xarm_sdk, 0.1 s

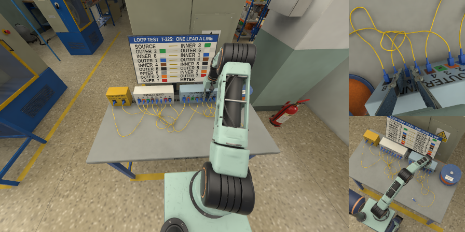R 642 -152 71, 3 0 -100, 0 100 0, 21. Base. Camera -5 131 701, 61 -3 -79, -5 -100 0
arm.set_servo_cartesian([642.2, -151.6, 71.4, 179.9, 1.8, 179.9])
arm.set_gripper_position(129)
base.move(0.0, 0.0, 0.0)

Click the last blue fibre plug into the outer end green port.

arm.set_servo_cartesian([636.7, -151.8, 77.0, 179.9, 1.8, 180.1])
arm.set_gripper_position(165)
base.move(0.0, -0.1, 0.0)
